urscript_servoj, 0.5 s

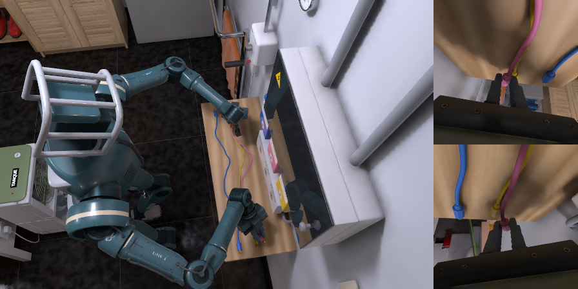R joints 73 36 -91 91 -138 96 -62, 542 -267 48, 31 -52 -79, 86 51 0, 17. L joints 71 33 -87 80 -135 101 -55, 548 295 42, 14 58 -80, -97 22 -1, 16. Torso joints 379. Base. Camera 336 -489 1289, 8 45 -89, 99 -15 1
servoj([1.2678, 0.6265, -1.5928, 1.5933, -2.4053, 1.6792, -1.0894]) # right
rq_move(216) # right
servoj([1.2326, 0.5733, -1.5127, 1.3957, -2.3584, 1.7625, -0.9601]) # left
rq_move(217) # left
set_torso([0.379])
set_base([0.000, 0.000, 0.0000])

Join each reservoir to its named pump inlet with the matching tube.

servoj([1.3639, 0.6909, -1.5607, 1.8619, -2.3643, 1.6750, -1.2189]) # right
rq_move(255) # right
servoj([1.2685, 0.6686, -1.5481, 1.7138, -2.4014, 1.6814, -1.0959]) # left
rq_move(255) # left
set_base([0.000, 0.000, 0.0002])
